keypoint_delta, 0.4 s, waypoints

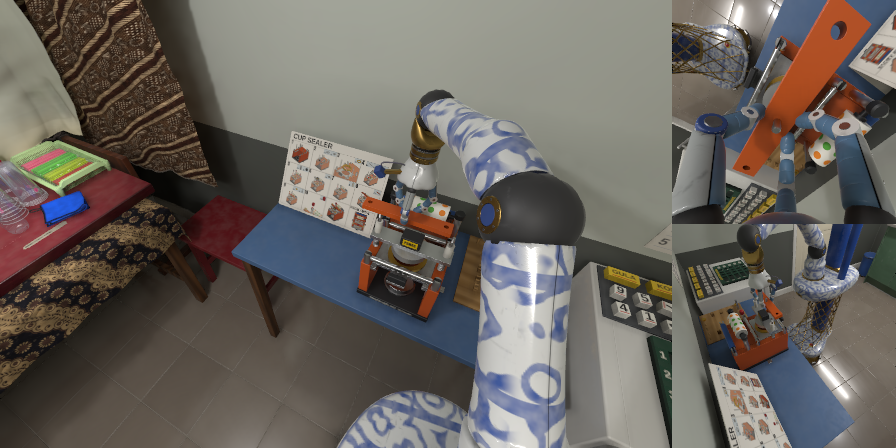R 180 508 528, -5 100 -7, 44 9 89, 33, tips 0 -32 147, 15 14 144, -16 14 144. Base. Camera 1603, 0 72 69, 100 0 0

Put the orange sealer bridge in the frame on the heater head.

R531513505508501513495498487t500519494i495486495m505487495 B500500500
